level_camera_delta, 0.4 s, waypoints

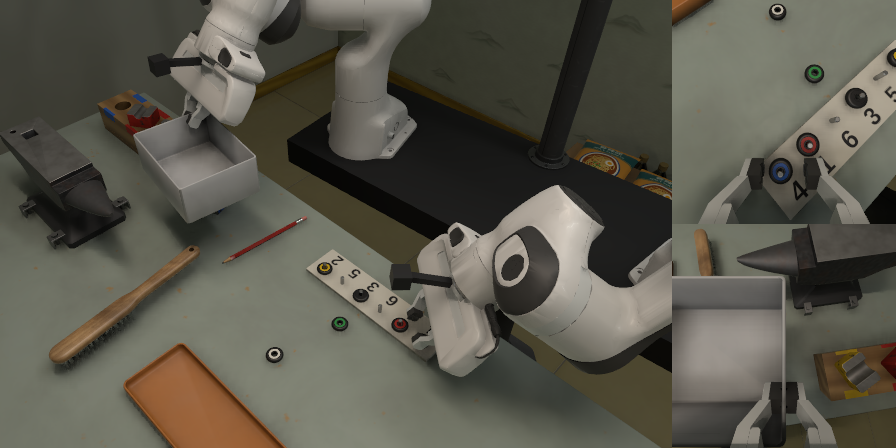R -244 557 838, -48 80 -36, -60 0 80, 3. L 114 685 502, -61 79 -3, -6 -1 100, 35. Camera 729, 0 69 72, 100 0 0

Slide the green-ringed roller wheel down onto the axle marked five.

R500500500499500500497 L438483524501485493508
